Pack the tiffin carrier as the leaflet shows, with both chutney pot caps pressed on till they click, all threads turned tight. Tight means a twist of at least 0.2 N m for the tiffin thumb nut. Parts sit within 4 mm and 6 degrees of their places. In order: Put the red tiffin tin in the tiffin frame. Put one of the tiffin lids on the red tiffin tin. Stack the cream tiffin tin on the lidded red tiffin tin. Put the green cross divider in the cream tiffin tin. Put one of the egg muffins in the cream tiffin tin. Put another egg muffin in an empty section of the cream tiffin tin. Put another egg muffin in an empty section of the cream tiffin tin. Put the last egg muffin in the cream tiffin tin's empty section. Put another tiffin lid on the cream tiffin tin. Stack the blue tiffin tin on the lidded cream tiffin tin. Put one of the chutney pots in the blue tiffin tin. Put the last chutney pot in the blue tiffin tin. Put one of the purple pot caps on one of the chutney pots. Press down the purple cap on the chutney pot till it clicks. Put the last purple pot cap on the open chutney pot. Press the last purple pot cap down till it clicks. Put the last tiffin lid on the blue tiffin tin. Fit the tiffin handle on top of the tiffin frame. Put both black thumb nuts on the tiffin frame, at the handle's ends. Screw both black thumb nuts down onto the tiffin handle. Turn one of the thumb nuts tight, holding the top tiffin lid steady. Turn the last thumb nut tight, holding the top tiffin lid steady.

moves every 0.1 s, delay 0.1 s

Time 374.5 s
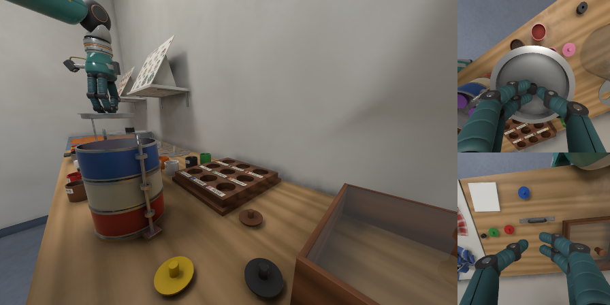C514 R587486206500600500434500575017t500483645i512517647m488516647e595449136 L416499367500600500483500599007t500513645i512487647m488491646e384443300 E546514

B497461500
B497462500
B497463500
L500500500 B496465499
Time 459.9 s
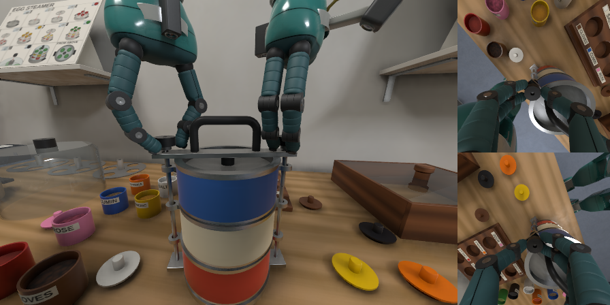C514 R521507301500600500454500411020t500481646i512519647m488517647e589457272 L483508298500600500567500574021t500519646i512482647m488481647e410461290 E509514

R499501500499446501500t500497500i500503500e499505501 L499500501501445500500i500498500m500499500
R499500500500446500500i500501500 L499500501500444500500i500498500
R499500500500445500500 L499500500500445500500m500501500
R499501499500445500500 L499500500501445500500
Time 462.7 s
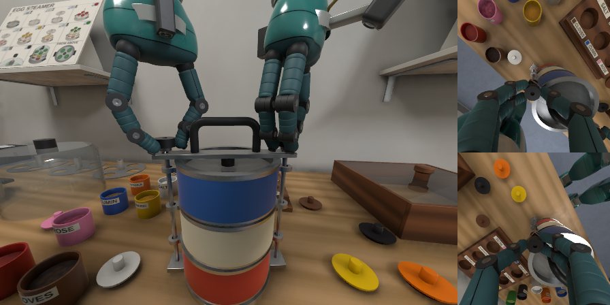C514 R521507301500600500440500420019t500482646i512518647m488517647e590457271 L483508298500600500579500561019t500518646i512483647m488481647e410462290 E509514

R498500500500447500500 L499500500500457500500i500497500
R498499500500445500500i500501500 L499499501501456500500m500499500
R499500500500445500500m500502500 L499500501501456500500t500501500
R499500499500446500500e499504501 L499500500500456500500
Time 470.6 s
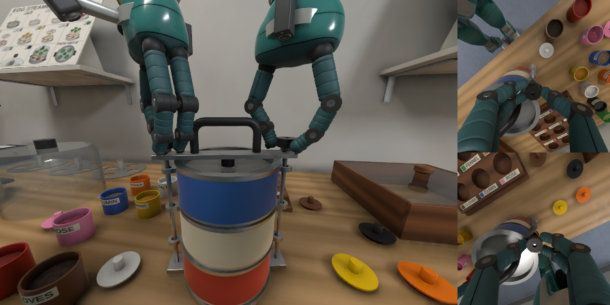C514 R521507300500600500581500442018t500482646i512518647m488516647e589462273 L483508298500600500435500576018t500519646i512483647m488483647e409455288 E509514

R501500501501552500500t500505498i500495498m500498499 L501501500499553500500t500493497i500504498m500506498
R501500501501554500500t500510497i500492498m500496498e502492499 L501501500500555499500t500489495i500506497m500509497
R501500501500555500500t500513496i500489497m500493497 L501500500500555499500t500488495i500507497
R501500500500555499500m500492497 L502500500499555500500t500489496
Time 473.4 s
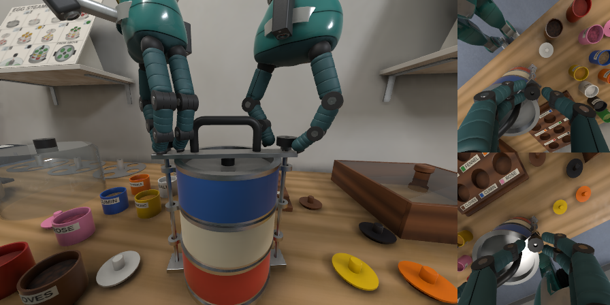C514 R520507300500600500581500442025t500478645i512521646m488520647e588462273 L482507298501600500435500576024t500521645i512480646m488480647e408455288 E509514

R501501500500501501500 L500500499499500501500
R502501500500521500500t500504500i500496500m500495500 L501500500500521500500t500496500i500504500m500506500
R501500500500542500500t500504500i500501500m500498500 L501500500500543499500t500501500i500504500m500500499
R501500501500552500500t500502499i500499500m500498499 L500501500499553500500t500499500i500500501m500502499
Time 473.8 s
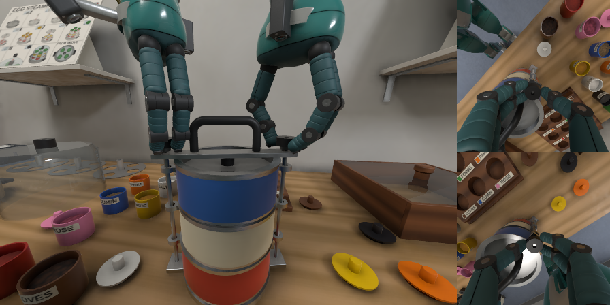C514 R521507300499600500567500426019t500481645i512518646m488516647e589462273 L483507298500600500452500588018t500519646i512483647m488483647e409455288 E509514

R501501501500554499500t500506498i500496499m500495498e501492498 L501501500499555500500t500495498i500502499m500505498
R501501500500555499500t500510496i500492497m500492497 L501500500499555500500t500491497i500505498m500508498
R501500500500555500500i500492497m500492497 L501500500499555500500t500488496i500508497m500510497
R502500500500554500500t500510496i500492497m500491497 L501500500499556500500t500489496
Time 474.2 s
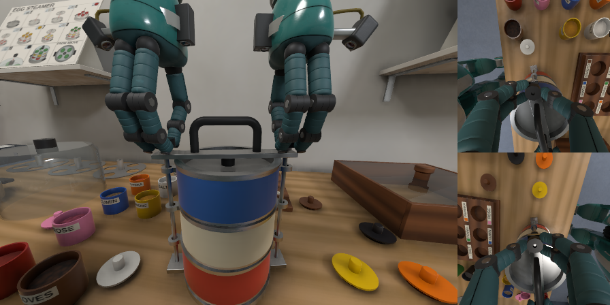C514 R521507301500600500492500400016t500483645i512517646m488516646e589459272 L483508298500600500531501595017t500518645i512484646m488484647e410459289 E509514

R501500499500551500500e501492498 L501500499499552499500
R501500499500532500500 L500500499500532499500
R501500500500511500500i500493498 L500500499500511500500t500492497i500506498m500508498
Lt500493498i500504498m500506498
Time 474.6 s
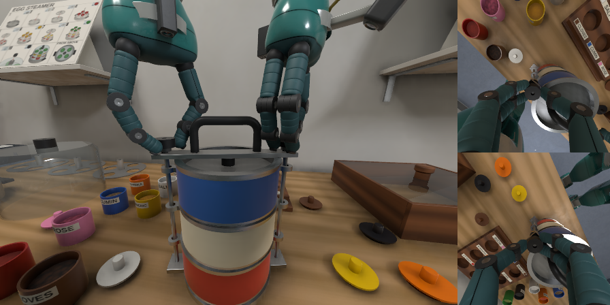C514 R521507301499600500438500421016t500483645i512517646m488515646e590457271 L483508297500600500579500561016t500517645i512485646m488484647e410462290 E509514

L500500500500500500500
hold
Rt500507497i500494498m500494498 Lt500494498i500503499m500505498
R500499499500502500500t500502499i500498499m500498499 L500500500500502500500t500498500i500501500m500502500
R499499499500500500500t500499500i500501500m500501500 L500500499500500500500t500501500i500499500m500499500
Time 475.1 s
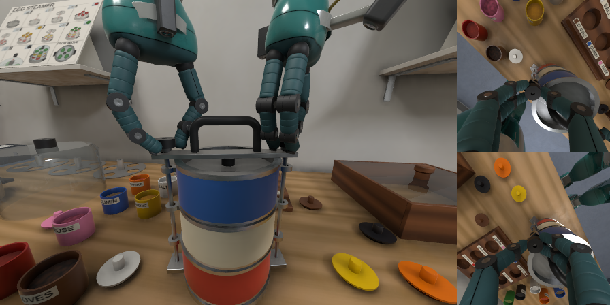C514 R521507301499600500438499422016t500483645i512517646m488515646e590457271 L483508298500600500580500560017t500518645i512484646m488484647e410462290 E509514

R499500500500480500500t500498500i500502500m500502500 L499500500500480500500t500502500i500498500m500498500e499494498
R499500500500458500500i500503500m500502500 L499500500501457500500t500503500i500497500m500497500
R499500500500448500500t500499500i500502500m500502500 L499500500501447501500
R499500500500446500500i500501500 L499500500500445501500
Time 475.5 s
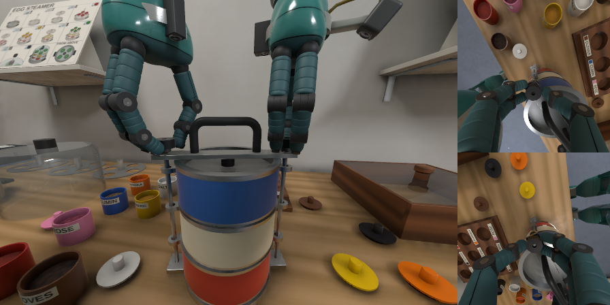C514 R521507301500600500474500404021t500480645i512519646m488518647e589458272 L483508297500600500549500587022t500521646i512482646m488482647e409460290 E509514

R499500500500445500500i500499500e499504502 L499500501501445500500
R498500500500445500500i500499500 L499500501501445500500m500498500
R499499500500445500500m500502500 L499500499501445500500i500499500
R499499500500449500500t500499500i500501500 L499499499501448500500m500499499e499490497
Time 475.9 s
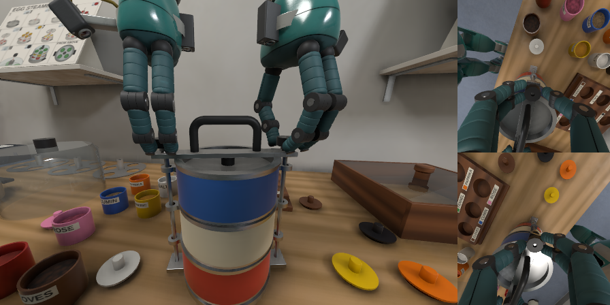C514 R520507300500600500553500415022t500480645i512519646m488518647e589461273 L482508298500600500469500595024t500522646i512481646m488480647e409457289 E509514

R500500499500469500500 L500500500500468500500
R500501499500489500500 L500500500500489500500
L500500500
hold
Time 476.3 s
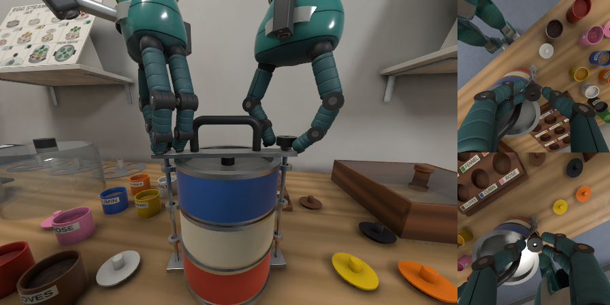C514 R520507300500600500581500442024t500479645i512520646m488520647e589462273 L482508297500600500435500576025t500522646i512480646m488479646e408455288 E509514

R500500500t500503500i500497500m500496500 L500500500500500500500t500495499i500504500m500503500
R501500500500499500500t500504500i500496500m500495500 L501499500500498500500t500494499i500505500m500504500
R501500501500501500500t500504500m500495500 L501499501500500500500t500495500m500504500
R501500501500520500500t500501500i500501500m500495500 L501500501500520500500t500501500i500505500m500505500
R501500501500542500500t500501500i500499500m500499500e502493498 L501500501500543500500t500499500i500501500m500501500
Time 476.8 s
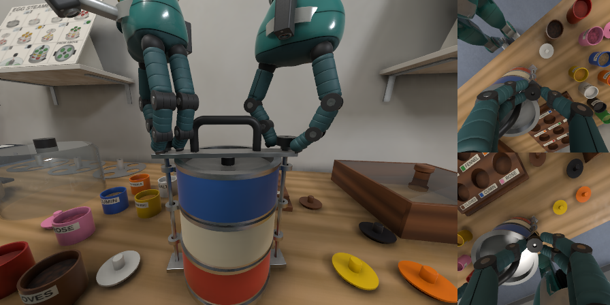C514 R521507300500600500581500442019t500482645i512518646m488517647e589463273 L482507298500600500434500575019t500518646i512484647m488482647e409455288 E509514

R501500501500553500500t500505498i500496499m500496498 L501500501499553500500t500494498i500504499m500503499
R502500501500555500500t500509497i500493498m500494497 L501500500499555500500t500489496i500506497m500505498
R502500501500554500500t500511496i500492498m500492497 L501501500499555500500t500488495i500509496m500507497
R502500500500554500500i500493498e501492497 L501500500499555500500
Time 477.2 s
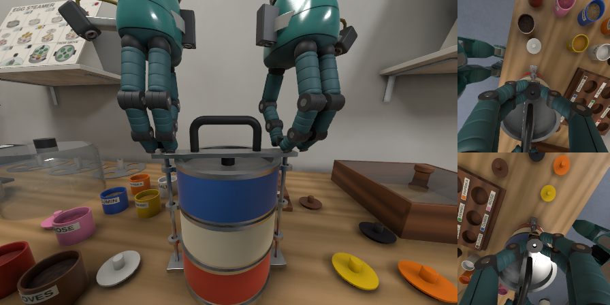C514 R521507301500600500523500403017t500482645i512517646m488516646e589460273 L483507298500600500501500600017t500518646i512484647m488483647e409458289 E509514

R502500500500555500500i500493498m500491497 L501500499499556500500t500489496m500508497
R502500499500551499500 L501500499500552499500
R501500500500532499500 L501500499500532499500
L501500499500511500500
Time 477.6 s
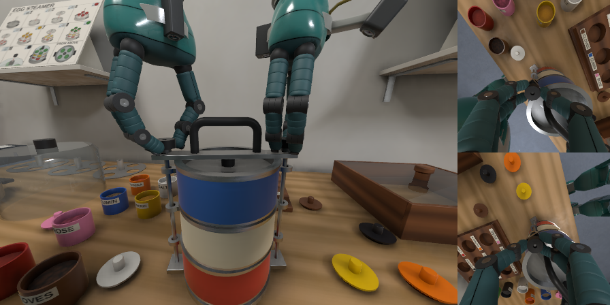C514 R521507301500600500446499416016t500483645i512517646m488516646e590458272 L483508298500600500573500568016t500517645i512485646m488483646e410462290 E509514

hold
hold
R500499500500502500500t500505499i500496499m500496499 L500499500500502500500t500495498i500505499m500504499
R499499500500500500500t500499500i500499500m500499500 L500499500500500500500t500501500i500501500m500501500
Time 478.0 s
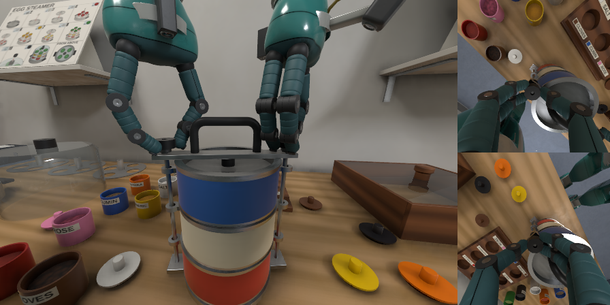C514 R521507301500600500438500421016t500483645i512517646m488516646e590458272 L483508298500600500580500561016t500517645i512484646m488483646e410462290 E509514

R499499500500480500500t500499500i500501500m500501500 L500500500500479500500t500502500i500499500m500499500
R499500500500458501500t500498500i500503500m500503500e500503501 L499500500500457500500t500502500i500497500m500497500
R499500500500448501500 L499500501500447500500t500502500e498490498
R499500500500446500500t500499500 L500500501501445500500m500499500
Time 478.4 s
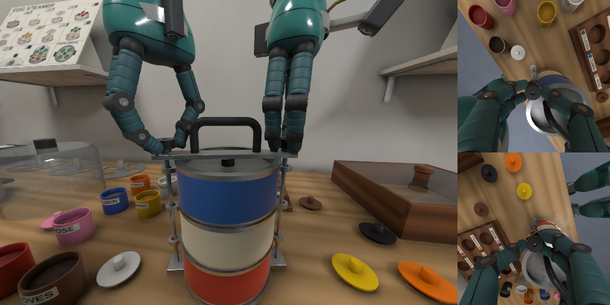C514 R521507301500600500464499407020t500481645i512519647m488517647e589458272 L483508298500600500558500582020t500519645i512483647m488482646e410461290 E509514

R499500500500445500500 L499499500501445501500
R499500500500445500500m500501500 L499499500501445500500i500499500
R499500499500445500500t500499500e499504500 L499500500501445500500
R499500499500449500500m500501500 L499500499500449500500t500501500
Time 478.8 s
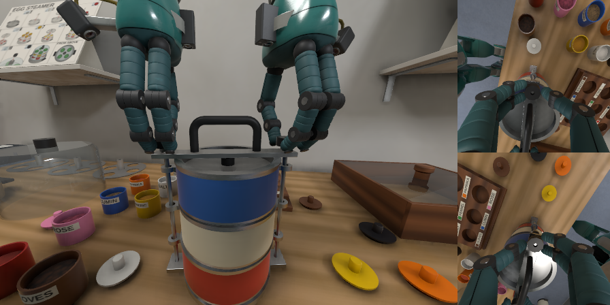C514 R521507301500600500544500410022t500480646i512520647m488519647e589461273 L483507298500600500478500598023t500521645i512481647m488480647e409457289 E509514

R499500500500468501500 L500500500500468500500
L500501500500488500500m500499500
R500500500 Li500499500
hold
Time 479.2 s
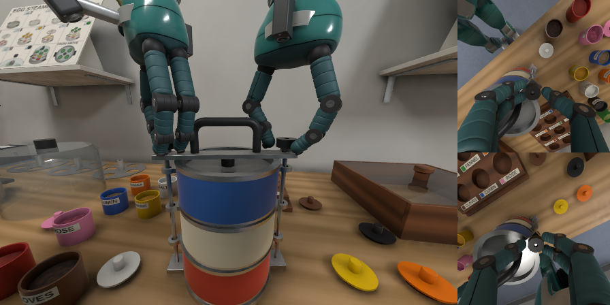C514 R520507301499600500581500442024t500479646i512521647m488520647e588463273 L483508298500600500434500575024t500521645i512480647m488480647e409455288 E509514

R500500500500500499500t500504500i500495500m500495500 Lt500496500i500505500m500504500
R501500500500498499500t500505500m500494500 L499500500500499500500t500495500m500505500
R502499500500500499500t500505500i500498500m500494500 L499500500500501500500t500495500i500506500m500505500
R501499501500520500500t500501500i500498500m500498500 L500501500500520500500t500501500i500503500m500500499
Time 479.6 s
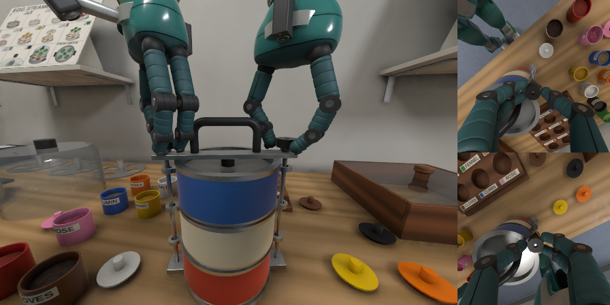C514 R520507301500600500582500443019t500482646i512519647m488517647e588463273 L482508298500600500434500575019t500519645i512483647m488482647e409455288 E509514

R501500501501542500500t500505498i500496498m500497498e502494499 L501501500500543500500t500496498i500504498m500504498
R501500501501553500500t500509496i500493497m500493497 L501501500499553500500t500492497i500506497m500507498
R502500501500555500500t500512495i500491497m500491496 L501500500499555500500t500488496i500508497m500508498
R502499500500554500500i500492498e501492498 L501500500499555500500
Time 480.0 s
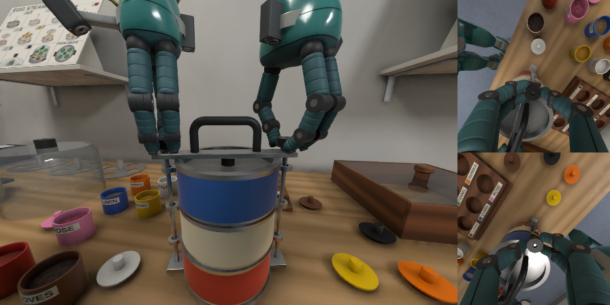C514 R521507301500600500543500410017t500483646i512517646m488516647e589461273 L483508298500600500480500598017t500518645i512485646m488483646e409457289 E509514

R502499500501554499500m500491497 L501500499499555500500
R502500500501555499500 L501500499500555500500m500508497
R502500500500551500500 L501500499500552500500e501503501
R501499500500532500500 L501500499499533500500
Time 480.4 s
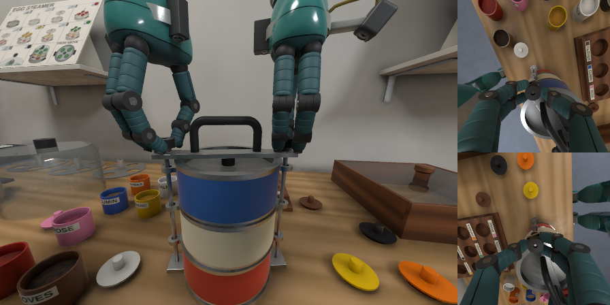C514 R521507301501600500463501407016t500484645i512517647m488516647e589458272 L483508298500600500559500581016t500517645i512485646m488483646e410461290 E509514

Lt500491497i500506498m500506498
Lt500490496i500507497m500507498
L500500499
R501500500500501500500t500508497i500494498m500493498 L500500499500500500500t500492497i500506498m500506498
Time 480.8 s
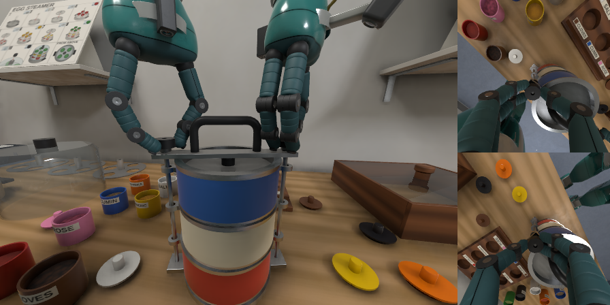C514 R521507301501600500439500421016t500484645i512517647m488516647e589457272 L483508298500600500580500561016t500517645i512485646m488483646e410461290 E509514

R500499499500502500500t500503499i500498499m500498499 L500500499500502500500t500497499i500502499m500502499
R499499499500499500500t500499500i500501500m500501500 L499500500500500500500t500501500i500499500m500499500
R498499499500480500500t500498500i500502500m500502500 L499500500501479500500t500502500i500498500m500498500
R498500500500458500500t500497500i500503500m500503500e499502501 L499500500501457500500t500503500i500497500m500497500
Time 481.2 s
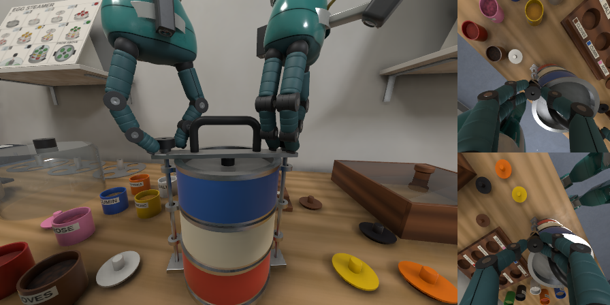C514 R521507301501600500441500419019t500482646i512518647m488517647e589457272 L483508298500600500577500563019t500519645i512484647m488482646e410461290 E509514

R499500500500448500500i500503500m500503500 L499500500501447500500t500502500
R499500500499446500500i500502500 L499500501500445500500m500499500
R499500499499445500500 L499500501500445500500
R499501499499445500500t500499500e499505501 L499499500501445500500i500498500
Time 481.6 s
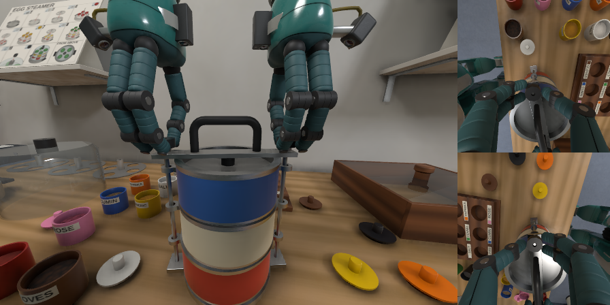C514 R521507301501600500515500401024t500480646i512521647m488520647e589459273 L482508298500600500510500600024t500521645i512481647m488480646e409459289 E509514

R499500500500446500500 L499499499501445501500
R499500500500450500500 L499500499501449500500
R500500499499468500500 L500501500500468500500
L500500501500489500500
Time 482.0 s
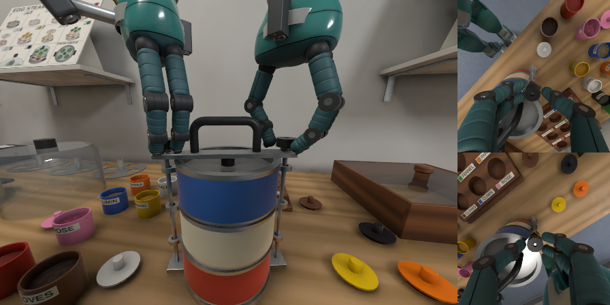C514 R520507300501600500579500438025t500479646i512521647m488520647e588462273 L482508297500600500438500579024t500521645i512480647m488480646e408456288 E509514

R500500500 L500499501500498500500
R500500500500500500500 L500500500
hold
R500500500t500505500i500495500m500495500 Lt500496500i500504500m500504500
R500501501500498501500i500494500m500494500 L501500500500498500500t500495500i500505500m500505500
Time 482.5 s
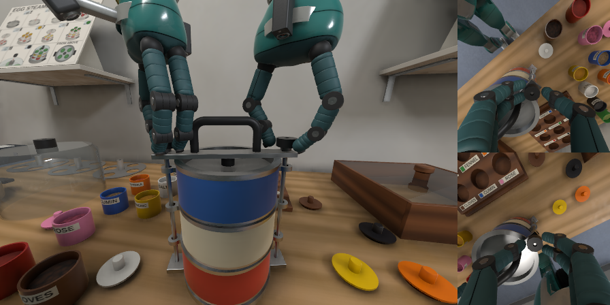C514 R520507300501600500581499442025t500479646i512521647m488520647e588462273 L482508298500600500435500576024t500521645i512480647m488480647e408456288 E509514

R501501501500500501500t500505500m500494500 L502500500500500500500t500495500i500505500m500499500
R501500501501520501500t500501500i500500499m500497500 L501500501500521500500t500499500i500505500m500499500
R501500501501542500500t500505498i500496498m500497498e502494498 L501500501499543500500t500498499i500501499m500502499e501503501
R501501501500553500500t500509496i500493497m500494497 L502500501499553500500t500494498i500504499m500506499
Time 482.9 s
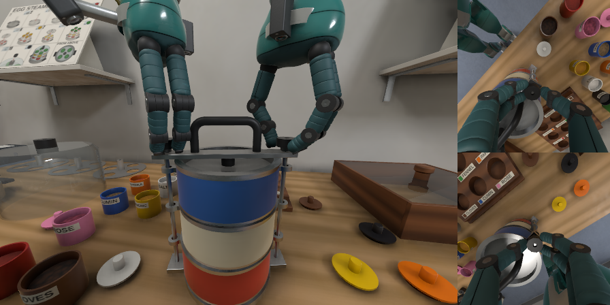C514 R521507301499600500568501427018t500482646i512518647m488516647e589463273 L483508298500600500452500588019t500518646i512484647m488480647e409456289 E509514

R501500501500555500500t500511496i500491498m500492497 L502500500499555500500t500490496i500507497m500509497
R502500500500555500500t500511496i500491497m500491497e501493498 L501500500499555499500t500488496i500509497m500509498
R502500500500554500500 L502500500499555499500
R501500500500554500500 L502500499500556500500
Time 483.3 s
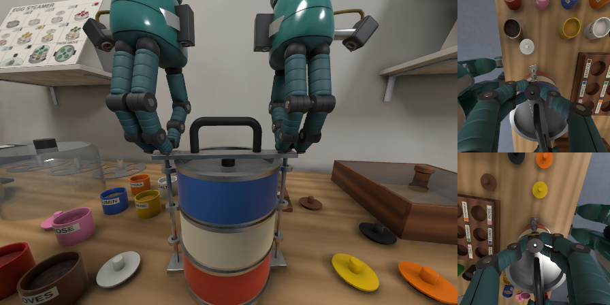C514 R521507301500600500493500400015t500484645i512517647m488516646e589460272 L483508298500600500531500595016t500516645i512484647m488483647e409459289 E509514

R501500500500551500500e501493499 L501500499500552500500t500490496m500508497
R501500500500532500500 L501500499500532500500i500509497
R501500500500511500500t500509497i500493498m500493498 L500500499500511500500
Rt500507497i500494498m500495498 Lt500491496i500508497
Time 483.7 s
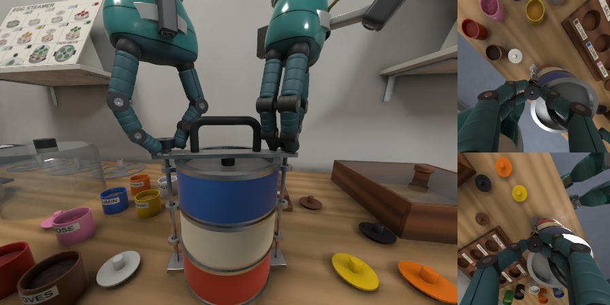C514 R521507301500600500439500421015t500484645i512517646m488515646e590457272 L483508298500600500580500561016t500516645i512484647m488483647e410462290 E509514

R501500500500500500500 Lt500492497i500507498m500506498
Rt500505498i500496499m500496499 L500500500500500500500t500495498i500505499m500504499
R500500500500502500500t500502500i500498500m500498500 L500500499500502500500t500498500i500502500m500501500
R499500500500500500500t500499500i500501500m500501500 L500500499500500500500t500501500i500499500m500499500
R499500500500480500500t500498500i500502500m500502500 L499500500500480500500t500502500i500498500m500498500
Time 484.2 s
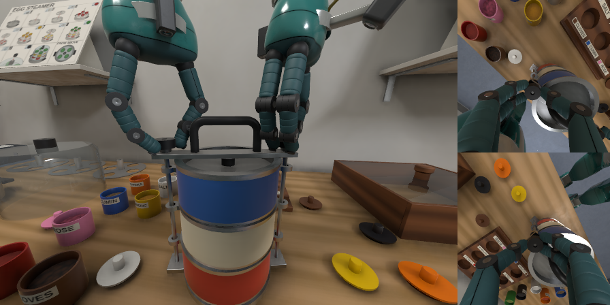C514 R521507301500600500437500422017t500483646i512518647m488517647e590457272 L483508298500600500581500559018t500518646i512484647m488482647e410462290 E509514

R499500500500458500500t500497500i500503500m500503500 L499500500500457500500t500503500i500496500m500497500
R498500500500447500500m500503500 L499500500500447500500e498490497
R498500500500445500500i500501500 L499500500501445500500m500499500
R499500499500446500500t500499500e499503501 L499499500501444500500t500500499
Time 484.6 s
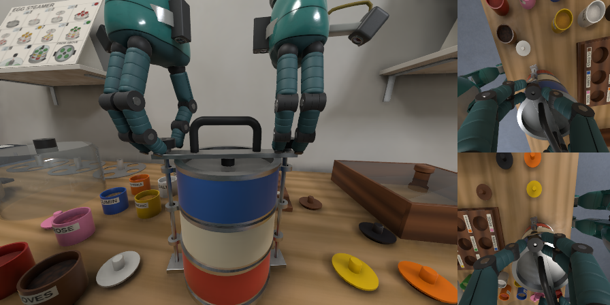C514 R521507301500600500495500400023t500480646i512520647m488519647e589460272 L483508298500600500530500595024t500521646i512480647m488480647e409460289 E509514

R499500499500446500500 L499500500500445500500
R499499500500445500500 L499500500500445500500
R499500500500449500500t500499500 L499500500501449500500t500501500
R500500500500469500500 L500500500501468501500
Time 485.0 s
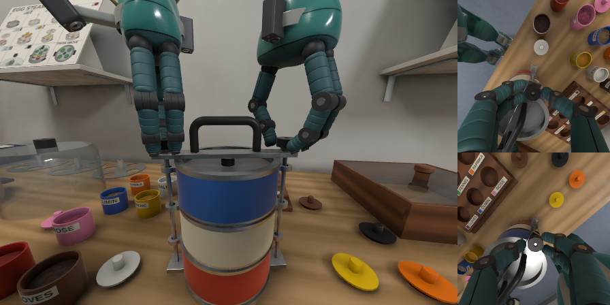C514 R520507301500600500569500428024t500479646i512521647m488520647e588462273 L482508297500600500450500587024t500521645i512480647m488480647e408456288 E509514

R500500499500489500500 L500500500500488500500
L500500500
hold
R500500500500500500500t500505500i500495500m500495500 Lt500497501i500506500m500505500
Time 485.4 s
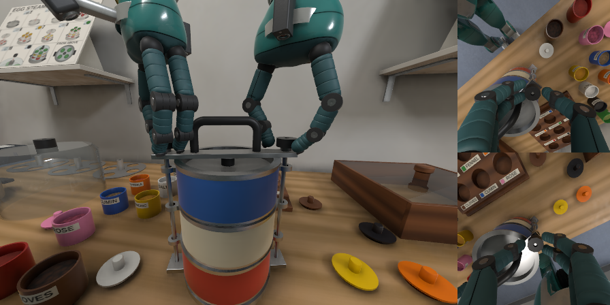C514 R520507300500600500581500442025t500478646i512521647m488520647e588463273 L482508297500600500434500575025t500521645i512480647m488480647e408455288 E509514

R501500500500498500500t500506500i500494500m500494500 L501500500500499501500t500496501m500506500
R502500500500501500500t500506500i500499500m500494500 L501500501500501501500t500495500i500506500m500506500
R501500500500521500500t500501499i500498499m500499499e501495499 L501500501500521500500i500507499m500500499
R501500501500542500500t500505497i500495498m500497498 L501500501499543500500t500496499i500504499m500503499
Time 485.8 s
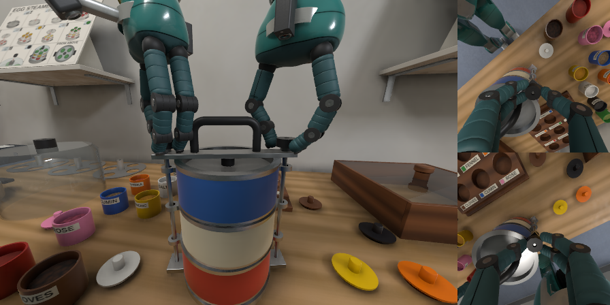C514 R521507300500600500579500439018t500482646i512518647m488516647e589463273 L483508298500600500438500578018t500519646i512484648m488483647e409455288 E509514

R501500501500552500500t500510496i500492497m500494497 L501500501499553500500t500492497i500506497m500507497
R502500501500555500500t500512495i500491497m500492497e501493498 L502500501499555500500t500489496i500509496m500510497
R502500500500555500500 L502500500499555500500t500489496i500510496m500510497
R502500500500554500500t500511496 L502500500499555499500t500489496
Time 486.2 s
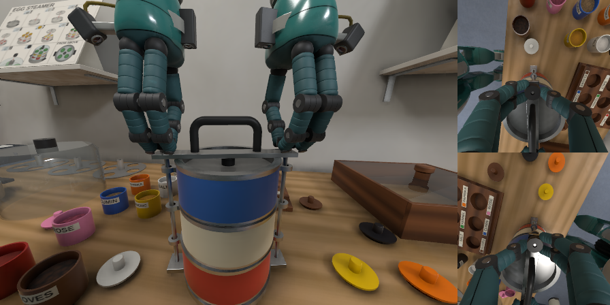C514 R521507301500600500513500401016t500483645i512517646m488515646e589461272 L483508298499600500512500599016t500517646i512485647m488484647e410458289 E509514

R502500499500554500500 L501500499499555499500e500504501
R502500499500551499500e501492498 L501500499500551500500
R501500499500532499500 L501500499500532500500
R501500499500511500500
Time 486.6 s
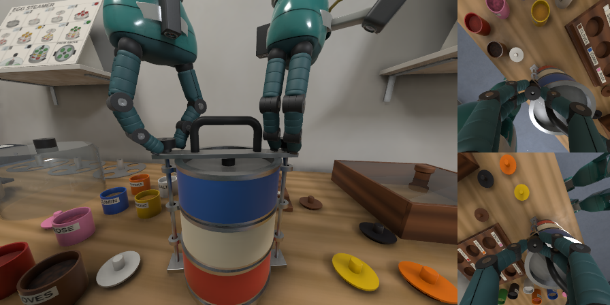C514 R521507301500600500442500419015t500483645i512517646m488515646e590458272 L483508298500600500577500564015t500517646i512485647m488484647e410461290 E509514

L501500499500502500500
R501500499500500500500
hold
Rt500508497i500494498m500494498 Lt500492497i500508497m500507498
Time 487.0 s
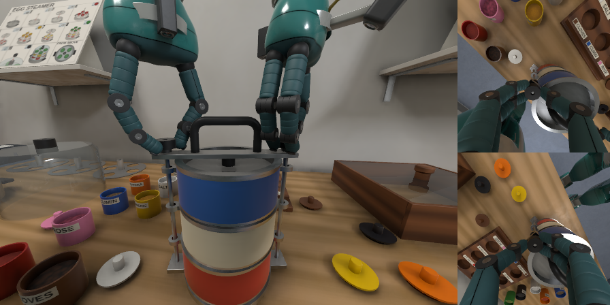C514 R521507301500600500438500422015t500483645i512517646m488515646e590457271 L483508298500600500580500560015t500517646i512485647m488484647e410461290 E509514

R500499500500501500500t500503499i500498499m500498499 L500500500500502500500t500497499i500503499m500502499
R500499500500499500500t500499500i500501500m500501500 L500499500500500500500t500501500i500499500m500499500
R499500500500480500500t500498500i500502500m500502500 L500499500500479500500t500502500i500498500m500498500
R499500500500458500500t500497500i500503500m500503500 L499500500500457500500t500503500i500497500m500497500
